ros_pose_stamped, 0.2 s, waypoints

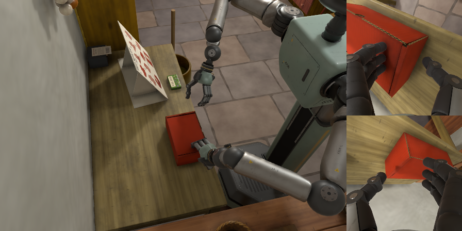R 495 -143 975, 42 45 -79, -61 78 12, 65, tips 0 -42 145, 23 40 146, 0 40 147, -23 41 147. L 535 116 908, 11 -57 -81, -19 79 -58, 66, tips 0 43 145, 23 -38 146, 0 -41 147, -23 -42 146. Base. Camera 796 666 1961, -14 -59 -79, -97 22 1
right_pose: {position: {x: 0.4945, y: -0.1435, z: 0.9748}, orientation: {x: -0.289, y: 0.900, z: 0.156, w: 0.286}}
right_gripper: {position: 0.0651}
right_thumb: {thumb_x: 0.0000, thumb_y: -0.0423, thumb_z: 0.1450}
right_index: {index_x: 0.0230, index_y: 0.0404, index_z: 0.1464}
right_middle: {middle_x: 0.0000, middle_y: 0.0405, middle_z: 0.1465}
right_ring: {ring_x: -0.0230, ring_y: 0.0411, ring_z: 0.1466}
left_pose: {position: {x: 0.5345, y: 0.1160, z: 0.9077}, orientation: {x: -0.106, y: 0.946, z: -0.306, w: 0.023}}
left_gripper: {position: 0.0664}
left_thumb: {thumb_x: 0.0000, thumb_y: 0.0427, thumb_z: 0.1447}
left_index: {index_x: 0.0230, index_y: -0.0384, index_z: 0.1461}
left_middle: {middle_x: 0.0000, middle_y: -0.0414, middle_z: 0.1465}
left_ring: {ring_x: -0.0230, ring_y: -0.0422, ring_z: 0.1461}
base: {forward: 0.0000, left: 0.0000, turn_left: 0.000}

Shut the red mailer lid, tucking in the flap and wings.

right_pose: {position: {x: 0.4955, y: -0.1508, z: 0.9823}, orientation: {x: -0.289, y: 0.900, z: 0.155, w: 0.286}}
right_gripper: {position: 0.0656}
right_thumb: {thumb_x: 0.0000, thumb_y: -0.0428, thumb_z: 0.1450}
right_index: {index_x: 0.0230, index_y: 0.0405, index_z: 0.1465}
right_middle: {middle_x: 0.0000, middle_y: 0.0408, middle_z: 0.1466}
right_ring: {ring_x: -0.0230, ring_y: 0.0415, ring_z: 0.1465}
left_pose: {position: {x: 0.5331, y: 0.1165, z: 0.8992}, orientation: {x: -0.104, y: 0.947, z: -0.304, w: 0.023}}
left_gripper: {position: 0.0657}
left_thumb: {thumb_x: 0.0000, thumb_y: 0.0426, thumb_z: 0.1447}
left_index: {index_x: 0.0230, index_y: -0.0343, index_z: 0.1456}
left_middle: {middle_x: 0.0000, middle_y: -0.0408, middle_z: 0.1465}
left_ring: {ring_x: -0.0230, ring_y: -0.0407, ring_z: 0.1463}
